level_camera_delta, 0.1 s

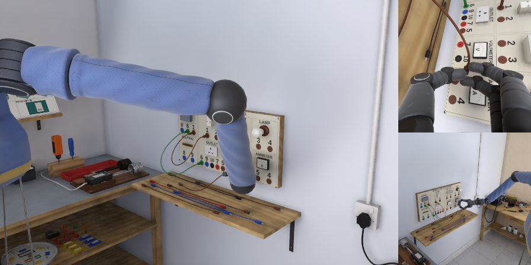R 185 595 1704, 9 23 97, 13 -97 22, 0, tips 0 -8 158, 15 17 163, -15 1 157. Base. Camera 1577, 0 24 97, 100 1 0

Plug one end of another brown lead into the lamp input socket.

R504487502518491502500t500516489i500479488m500492495 B500500500
